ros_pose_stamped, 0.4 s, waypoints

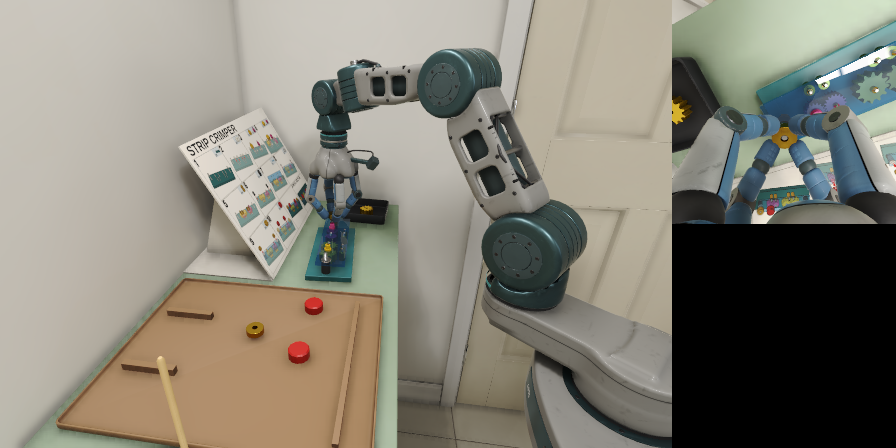R 547 -366 863, 0 0 -100, 90 43 0, 22, tips 0 -19 157, 20 0 156, 0 21 156, -20 0 157. Base. Camera 377 440 1232, 18 -88 -44, -98 -20 0
pose: {position: {x: 0.5473, y: -0.3659, z: 0.8632}, orientation: {x: 0.533, y: 0.846, z: 0.001, w: 0.001}}
gripper: {position: 0.0216}
thumb: {thumb_x: 0.0000, thumb_y: -0.0195, thumb_z: 0.1566}
index: {index_x: 0.0202, index_y: 0.0000, index_z: 0.1564}
middle: {middle_x: 0.0000, middle_y: 0.0211, middle_z: 0.1563}
ring: {ring_x: -0.0204, ring_y: 0.0000, ring_z: 0.1566}
base: {forward: 0.0000, left: 0.0000, turn_left: 0.000}

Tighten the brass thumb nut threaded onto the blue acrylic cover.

pose: {position: {x: 0.5484, y: -0.3652, z: 0.8630}, orientation: {x: 0.852, y: 0.523, z: 0.000, w: 0.001}}
gripper: {position: 0.0070}
thumb: {thumb_x: 0.0000, thumb_y: -0.0072, thumb_z: 0.1506}
index: {index_x: 0.0022, index_y: 0.0000, index_z: 0.1470}
middle: {middle_x: 0.0000, middle_y: 0.0028, middle_z: 0.1472}
ring: {ring_x: -0.0012, ring_y: 0.0000, ring_z: 0.1466}
